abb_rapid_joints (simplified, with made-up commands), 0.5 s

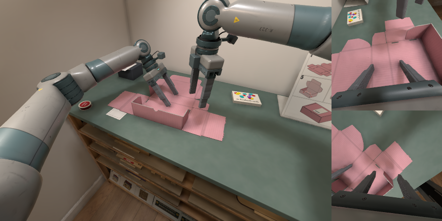R joints 109 16 -90 91 -72 93 -41, 584 -5 122, 1 2 -100, -90 -44 -2, 80. L joints 84 32 -74 71 113 -84 -62, 704 110 19, -12 -57 -81, -98 20 0, 95. Torso joints 549. Base. Head 12 40. Camera 136 19 424, 75 16 -65, 21 -98 0
T_ROB_R: MoveAbsJ [109.3,16.4,-90.0,91.4,-71.8,93.4,-40.5], v10, fine, tool0;
T_ROB_R: g_MoveTo 79.6;
T_ROB_L: MoveAbsJ [84.3,31.5,-74.3,71.0,112.8,-83.6,-62.3], v10, fine, tool0;
T_ROB_L: g_MoveTo 94.8;
Set_torso [549.2];
Set_base [0.0,0.0,0.0];
Set_head [12.1,40.1];

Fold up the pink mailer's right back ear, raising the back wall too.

T_ROB_R: MoveAbsJ [105.4,18.6,-88.5,86.2,-75.8,94.6,-71.1], v100, fine, tool0;
T_ROB_L: MoveAbsJ [83.5,31.3,-74.9,71.2,111.9,-82.9,-62.3], v20, fine, tool0;
T_ROB_L: g_MoveTo 95.0;
Set_base [0.0,0.1,0.0];
